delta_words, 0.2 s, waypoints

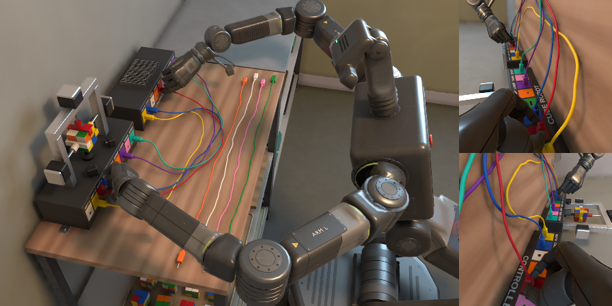R -199 881 1186, -73 65 20, -28 -2 -96, 3, tips 18 35 123, 16 62 125, 7 45 63, -10 43 56, -22 42 51. L -302 882 756, -74 65 17, -21 2 -98, 3, tips 17 -36 123, 16 -62 126, 7 -45 63, -10 -43 56, -22 -42 51. Base. Camera 930, 0 70 71, 100 0 0

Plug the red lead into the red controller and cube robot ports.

R right 12 up 16 near 2 cw 8 open 9t498492501i500505500m500499505r500497503l501498503 L right 11 up 16 near 3 ccw 8 open 9t498508500i499494499m500501505r500500504l501502503
